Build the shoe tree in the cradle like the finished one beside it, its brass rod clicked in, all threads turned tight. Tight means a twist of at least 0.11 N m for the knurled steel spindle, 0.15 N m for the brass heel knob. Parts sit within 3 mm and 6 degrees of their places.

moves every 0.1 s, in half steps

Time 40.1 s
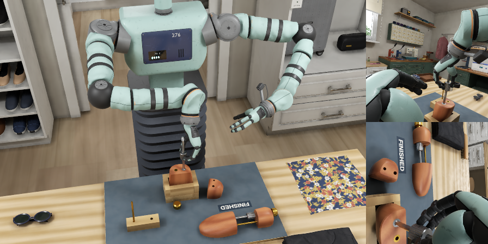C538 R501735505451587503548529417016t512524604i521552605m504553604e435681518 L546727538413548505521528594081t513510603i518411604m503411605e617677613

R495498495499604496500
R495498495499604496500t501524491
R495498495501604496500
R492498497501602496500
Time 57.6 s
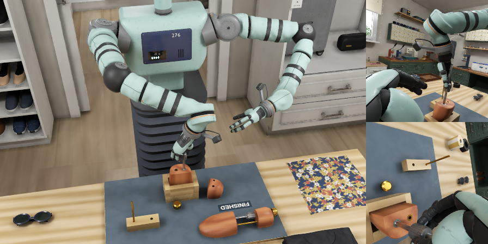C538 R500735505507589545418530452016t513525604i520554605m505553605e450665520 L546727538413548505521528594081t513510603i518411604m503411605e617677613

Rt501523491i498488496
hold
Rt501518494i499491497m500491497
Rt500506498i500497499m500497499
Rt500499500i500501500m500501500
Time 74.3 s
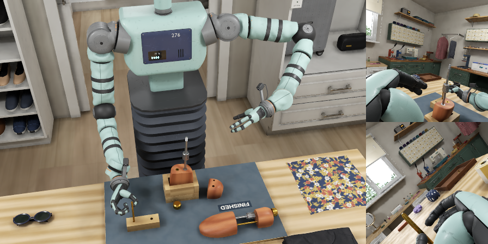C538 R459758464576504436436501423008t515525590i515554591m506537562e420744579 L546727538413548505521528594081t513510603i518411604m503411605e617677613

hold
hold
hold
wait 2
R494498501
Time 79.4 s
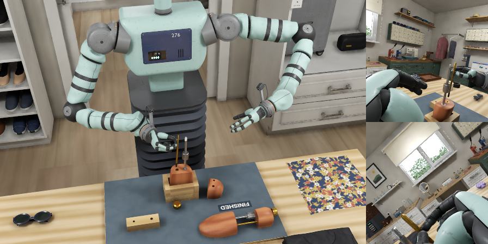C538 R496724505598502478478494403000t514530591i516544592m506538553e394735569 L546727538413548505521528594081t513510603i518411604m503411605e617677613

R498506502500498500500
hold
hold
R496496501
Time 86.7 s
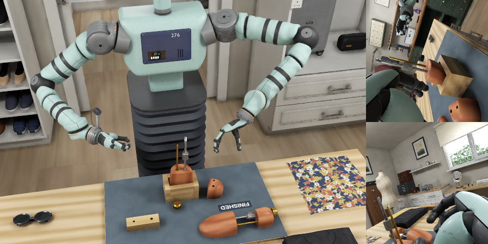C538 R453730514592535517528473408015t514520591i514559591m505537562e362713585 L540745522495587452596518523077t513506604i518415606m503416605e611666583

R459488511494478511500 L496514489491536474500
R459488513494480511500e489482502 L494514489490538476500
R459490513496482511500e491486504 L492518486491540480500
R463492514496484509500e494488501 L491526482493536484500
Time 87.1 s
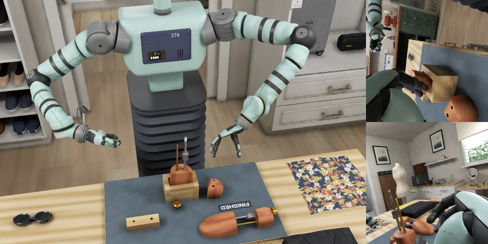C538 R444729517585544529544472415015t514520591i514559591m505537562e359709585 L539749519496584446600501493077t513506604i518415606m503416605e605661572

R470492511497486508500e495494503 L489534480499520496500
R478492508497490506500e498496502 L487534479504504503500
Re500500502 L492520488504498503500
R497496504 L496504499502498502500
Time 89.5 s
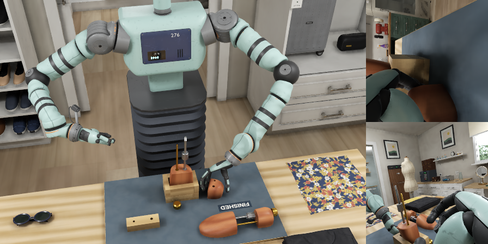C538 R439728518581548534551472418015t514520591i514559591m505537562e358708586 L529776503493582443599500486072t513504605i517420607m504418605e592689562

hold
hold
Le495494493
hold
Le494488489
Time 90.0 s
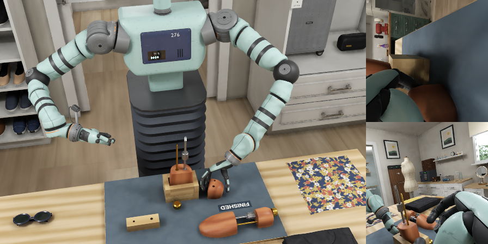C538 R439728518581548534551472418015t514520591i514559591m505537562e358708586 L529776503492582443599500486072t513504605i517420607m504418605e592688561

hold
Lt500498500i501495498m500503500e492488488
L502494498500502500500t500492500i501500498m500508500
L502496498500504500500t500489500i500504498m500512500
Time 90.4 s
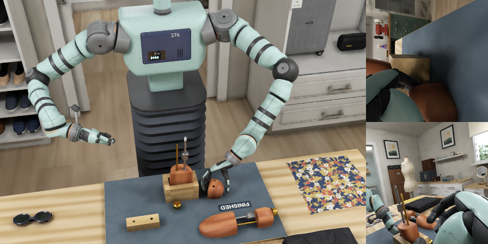C538 R439728518581548534551472418015t514520591i514559591m505537562e358708586 L529776503492582443599500485065t513499605i518420607m504423605e590685558

L500498500t500489500m500511500
Lt500497500i500508499m500505500
Li500505500m500500499
Lt500502500i500506500
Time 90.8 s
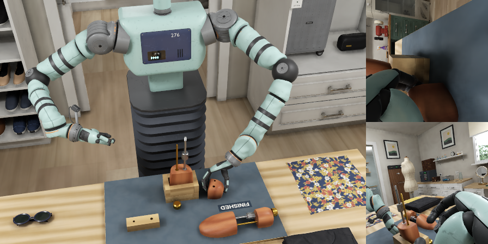C538 R439728518581548534551472418015t514520591i514559591m505537562e358708586 L529776503492582443599500485054t513495605i518429605m504428605e590685558

Lt500493500i500504500m500503500
Lt501475497i500514499m500509499
Lt503460490i500524496m500514498
L502496502t503459487i499527494m500515496
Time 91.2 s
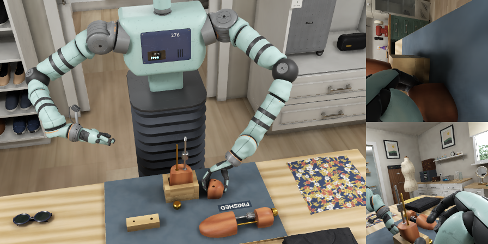C538 R439728518581548534551472418015t514520591i514559591m505537562e358708586 L529776503492582443599500485048t513491605i518431605m504430605e590685558

L502488502t503461488m500517496
L500478502t502466491i499523495m500515497
L499466504t501473494i500518497m500512498
L501450504t500481497i500513499m501509499
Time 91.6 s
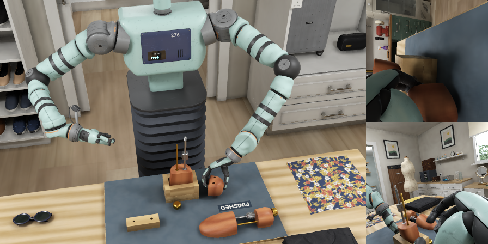C538 R439728518581548534551472418015t514520591i514559591m505537562e358708586 L529770503492582443599499485049t513492605i517431605m503430605e591682558

L502428502t500486498i500509499m501507499
L500410502t500489499i500507499m501506499
L500398502t500492500i500505500m500505500
L502392502t500493500i500504500m500504500
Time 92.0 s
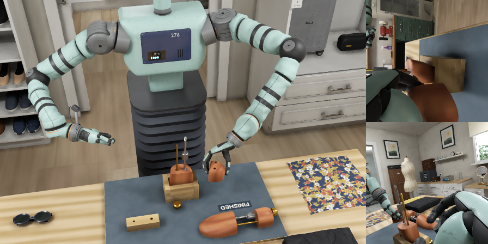C538 R439728518581548534551472418015t514520591i514559591m505537562e358708586 L529750503492582443599499485050t513493605i518431605m504430605e594665558

L502388502t500489500i500506500m500505500
L500388502t500482498i500510499m500507499
L500386500t501473496i500516498m500510498
L500386500t501472495i500517497m500511497
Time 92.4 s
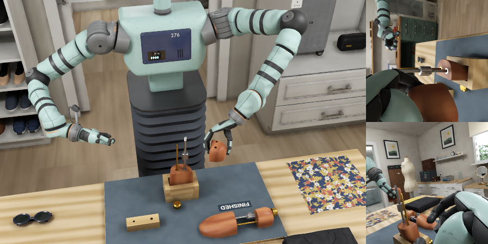C538 R439728518581548534551472418015t514520591i514559591m505537562e358708586 L529726503492581443599500485049t513492605i518431605m504430606e592642562

L500386502t502474495i499516497
L500392502502496500500t502475496i499515498m500510498
L497416504500478500500t501477496i499513498m500509498
L493444505500458502500t501478497i500512498
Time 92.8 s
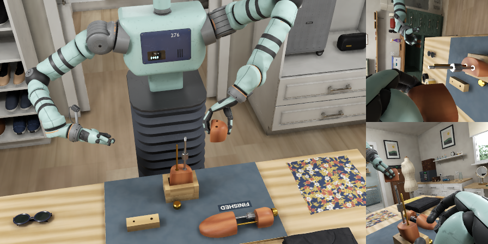C538 R439728518581548534551472418015t514520591i514559591m505537562e358708586 L529707503496582442600500492049t513493605i517432605m503431605e587623570

L484472507500446502500t501481498i500510499m500507499
L476490510498442500500t500484498i500509499
L472496509498442502500t500485499i500508500m500506499
L466498508498442502500t500486499i500507500e477518459
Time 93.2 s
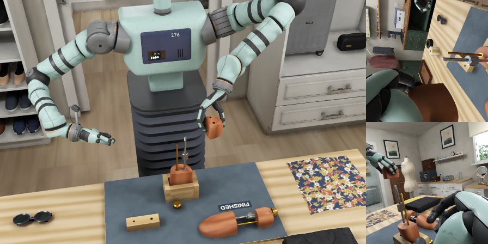C538 R439728519581548534551472418015t514520591i514559591m505537562e358708586 L524704505523582447591501541050t513493604i518431605m503431605e589626569

L462498509498440502500t500485499i500508499e443500447
L458496509498440502500t501481498i499511499m500508499e421486445
L454496508498442502500t501479497i499512498m500508498e400478447
L454494508498442502500e386474455
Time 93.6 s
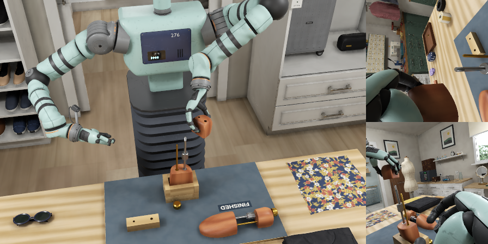C538 R439728518581548534551472418015t514520591i514559591m505537562e358708586 L515704507543582462564503577049t513493604i517432605m503431605e572624557

L456496506498440502500e376474465
L458496507498440502500t500480498i500511499e374478479
L458496505499440504500e376484490
L458498505499440504500e382490499
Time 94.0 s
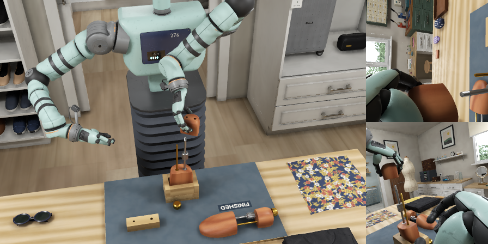C538 R439728518581548534551472418015t514520591i514559591m505537562e358708586 L505704508554583484523504597049t513493605i517432605m503431605e545619552

L460502505499440504500t500481498i500510499
L465508504499444504500
L477512504500462502500
L491512504500478502500
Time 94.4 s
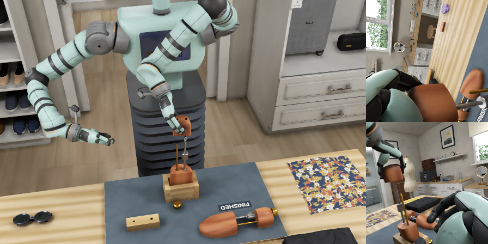C538 R439728518581548534551472418015t514520591i514559591m505537562e358708586 L498707509555583503487504599049t513493605i518432605m503431605e525621552

L502506502
hold
hold
hold
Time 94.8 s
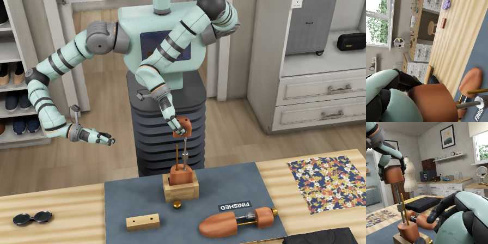C538 R439728518581548534551472418015t514520591i514559591m505537562e358708586 L498707509554584505485504599049t513493605i518432605m503431605e523622552

hold
L500500502500498498500
L500504498499498496500
L500506498499498496500e491516492
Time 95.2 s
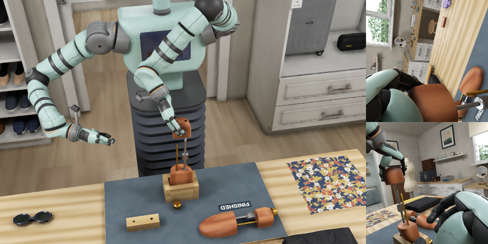C538 R439728518581548534551472418015t514520591i514559591m505537562e358708586 L498708508556583505484505599049t513493605i518432605m503431605e522623552

L502506498499498496500e498518489
L504504501e502516490
L502504502e504514491
L502506502e501512492
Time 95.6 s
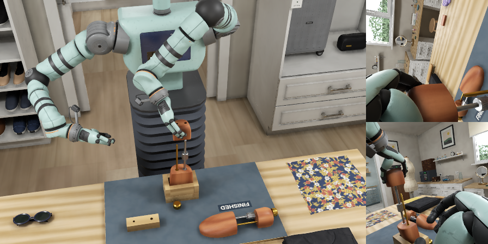C538 R439728518581548534551472418015t514520591i514559591m505537562e358708586 L498710508557582505483506598049t513493605i518432605m503431605e523626550

L502506502
L502506502
L502506502
hold
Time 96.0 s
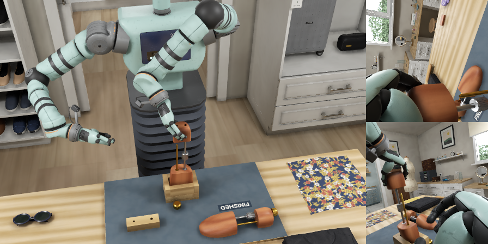C538 R439728518581548534551472418015t514520591i514559591m505537562e358708586 L498712508557582505483506598049t513493605i518432605m503431605e522628549

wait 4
L501496504
hold
hold
hold
L502500502499496504500
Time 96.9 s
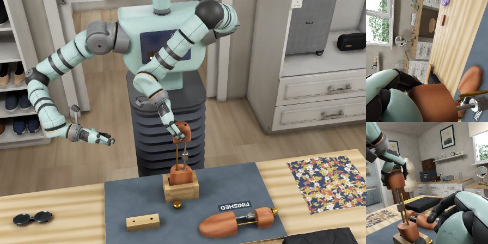C538 R439728518581548534551472418015t514520591i514559591m505537562e358708586 L498712508557582505483506598049t513493605i518432605m503431605e522627549

L502502502499494508500
L502504502
L502508502
L502508502
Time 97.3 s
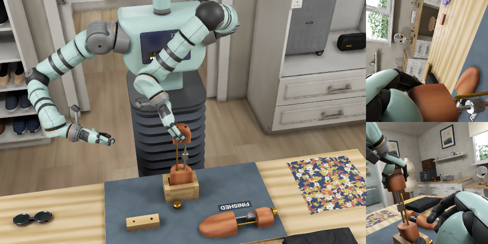C538 R439728518581548534551472418015t514520591i514559591m505537562e358708586 L498714508554584506480506598049t513493605i518432605m503431605e523628548

L502508502
L502508502
L502508502
L502508502
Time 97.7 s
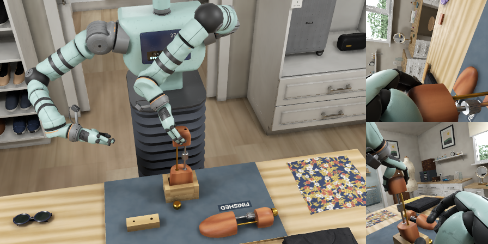C538 R439728518581548534551472418015t514520591i514559591m505537562e358708586 L497716507554584506481506598049t513493605i518432605m503431605e522630548

L502508502
L502508502
L501508504
L501508504
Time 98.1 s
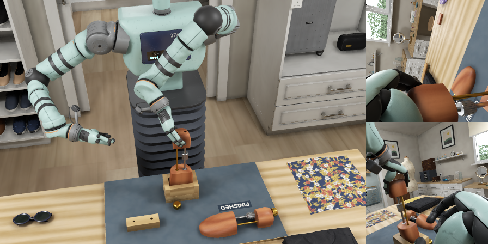C538 R439728518581548534551472418015t514520591i514559591m505537562e358708586 L497719507554584506480506598049t513493605i517431605m503431605e521632547

L502508502
L502508502t500480498i499511499
L502508502
L502508502
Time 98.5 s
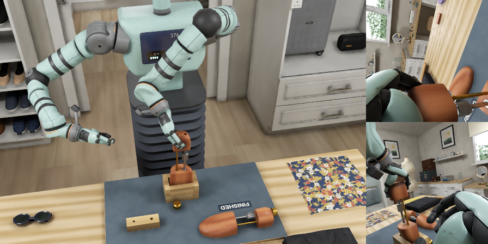C538 R439728518581548534551472418015t514520591i514559591m505537562e358708586 L497721507554584506480506598049t513493605i517431605m503431605e520634546

L502508502
L502508502t501479497i500512498m501509498
L502508502t501478497
L502508502
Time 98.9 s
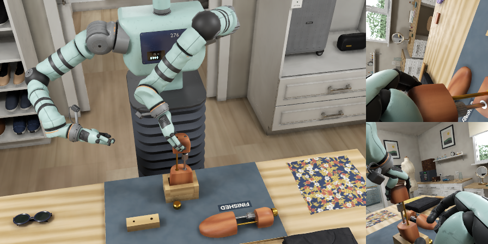C538 R439728518581548534551472418015t514520591i514559591m505537562e358708586 L497724507554584506481506598049t513493605i517432605m503431605e520635546

L501508504
L501506504t500479497i500512499
L502508502
L502508502
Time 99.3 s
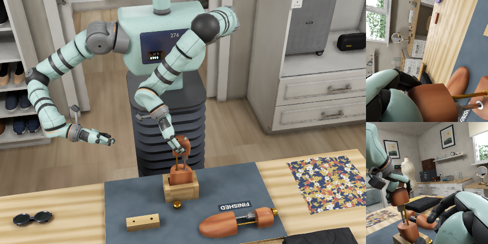C538 R439728518581548534551472418015t514520591i514559591m505537562e358708586 L497727507554584506480506598049t513493605i517431605m504431605e519637545

L501506504
L501504504
hold
Lt501480498i500512499
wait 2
Rt500498503i500503505m500500504
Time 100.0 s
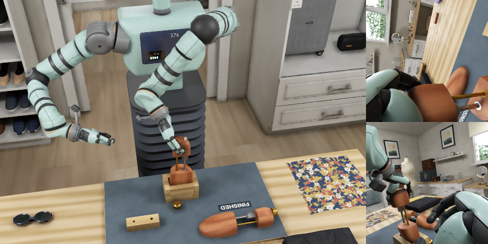C538 R439728518581548534551472418015t514520591i514559591m505537562e358708586 L497728507554584506480506598049t512492605i517431605m504431605e519638545

Rt500490511i501513512m499503519
Rt501478513i501523512m498522536
Rt501473509i503525507m499544538
Rt499480503i505514502m500547523
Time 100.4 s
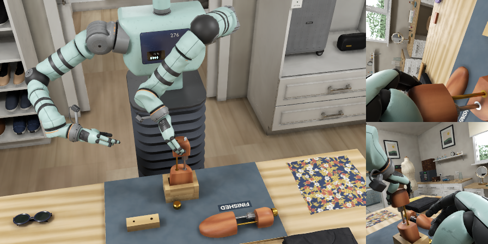C538 R439728518581548534551472418055t515501604i515582605m503555598e358708586 L497728507554584506480506598049t512492605i517431605m504431605e519638545

Rt498490500i505505500m502532507
Rt498496499i503502500m502516500
hold
L502496502
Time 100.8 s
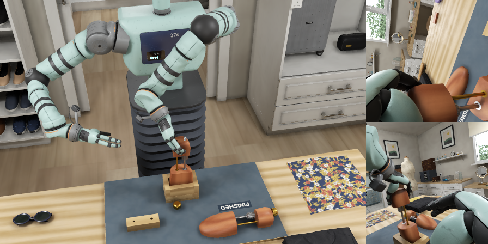C538 R439728518581548534551472418080t513490603i520588605m506589606e358708586 L497727507554584506480506598049t512493605i517431605m504431605e519638545

hold
hold
hold
R508498499496500511500t500505501i500498500m500499499 Lt502483499i499510499m500507499
R515498495490502523500t500512501i500493500m500493499 Lt501493500i500504500m500503500
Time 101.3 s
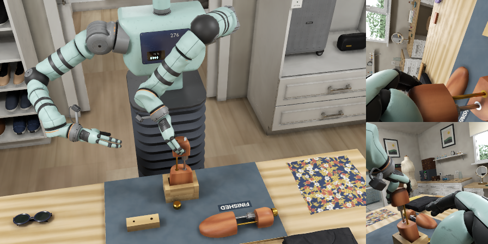C538 R439729518579551534552473419080t513491603i520587605m506589605e358707585 L497727507554584506480506598049t513493605i517431605m504431605e519638545

R522500490485506526500t500516501i500489500m500488500 Lt499500500i500499500m500499500
R525504488483510525500t500513500m500487500 Lt499501500m500499500
R526504489482514519500t500510500i501491500m500487501 Lt500502500i500498500m500498500
R526504489481516513500i501495500m500495500 Lt500502500i500498500m500498500
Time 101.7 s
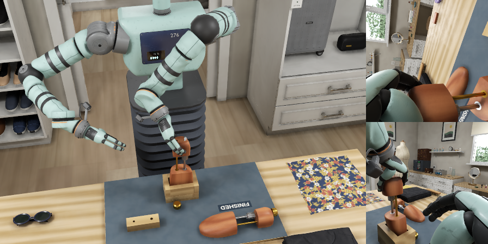C538 R444730515570568521551473418055t513507604i520575605m506575605e356700580 L497727507554584506480506598053t512495605i517429606m504429605e519638545

R524506490483518505500i500495500m500495500 L495488503496504499500t500504500i500495500m500495500
R522506490484520499500i500496500m500497500 L487476504492508497500t500509500i500489500m500490500e495496503
R522506490485520495500t500506500i500499500m500497500 L477460504489512494500t500510500i500488500m500488500e502498500
R524508490483520491500t499500500i500498500 L469448504487516494500e504494501
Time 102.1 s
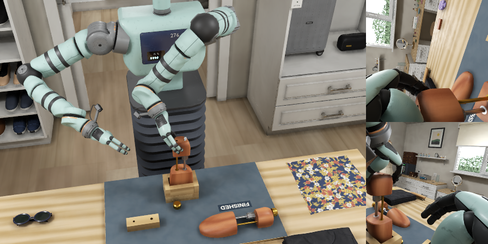C538 R449733511572570502539463416046t513511605i520569606m506570605e356699578 L494723507556583499486511598071t512503605i518419606m503420605e519637546

R526508491484520485500i500499500 L465442504486518497500m500496500e503482507
R525508488485520483500 L468442506489518506500
R523510488485520483500t500499500 L484460511500514522500
R522510490487518483500 L500482512512510535500
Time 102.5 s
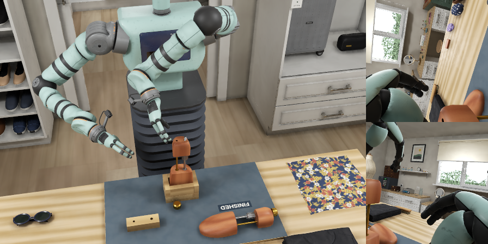C538 R453734508578560486523451416046t512510605i520569606m506569605e365719587 L487712507553584486498518598078t512506605i518416606m503416605e523631547

R526510489485514483500 L508492510515506541500
R527510487482512485500 L513496508516504544500
R525510484482508487500 L513496508516504544500
R523508484479502492500 L511496508514504543500
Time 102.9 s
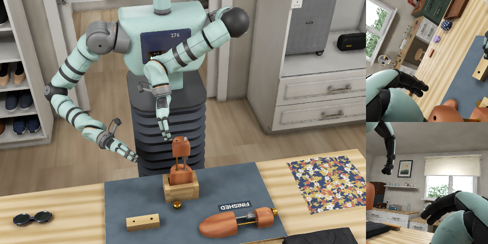C538 R460737503584546470506438422046t512510605i520569606m506569605e372726587 L488711510519598496499504600078t512506605i518416606m503415605e544633544

R521508486476496498500 L511494508512502545500
R521508487475492502500 L513492508510502545500
R523506486475486506500 L515492509510502545500
R525506486474482509500 L519494508508500546500
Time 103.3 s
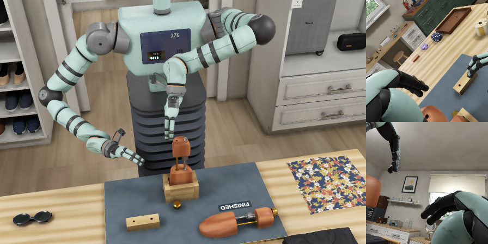C538 R464739500585540467511424436046t512510605i520569606m506569605e371721573 L489710511485599505501495600078t513506605i518416606m503415605e565640546

R525506484473478513500 L523494506506500548500
R525506484474474520500 L525492507506500548500
R523504484476470522500 L528492505502500545500
R523504484477468524500 L530492505500498545500
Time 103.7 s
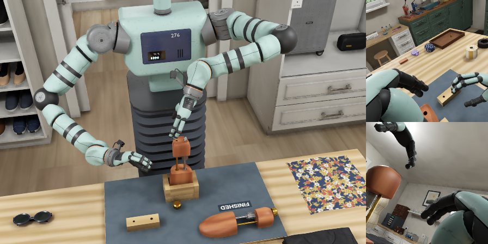C538 R470741496586545475532416457046t512510605i520569606m506569605e373712557 L493709512452587508503493600078t513506605i518416606m503415605e585652552

R524504482479466529500 L535492506498498546500
R526502482480466531500 L543494508496498546500
R525502484482466533500 L553498508492498543500
R525502484485466536500 L561500511489498541500
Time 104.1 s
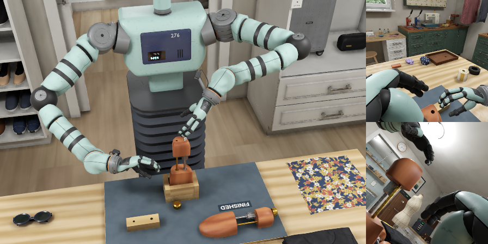C538 R475744492578561488559421482046t512510605i520569606m506569605e379700540 L501707513425566504503497600078t513506605i518416606m503415605e601666566

R528502483487468538500 L569506514486498534500
R528502483489472541500 L572510519484500530500
R527502485492474541500 L573514525484502523500
R527502485492478543500 L574520530481502515500
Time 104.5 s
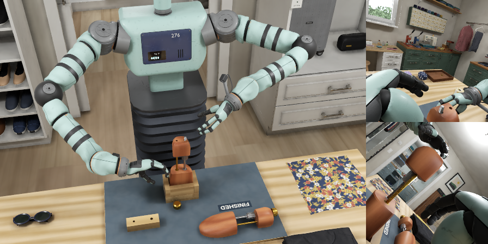C538 R480746488561579497579439502046t512510605i520569606m506569605e391685527 L515708516413549498503508600078t513506605i518416606m503415605e612677586

R527502485492482545500 L573526536482504509500
R527502485493486548500 L572530540485508505500
R529504487495490550500 L569536545486512501500
R530506489493494550500 L564540548488514498500e509492550
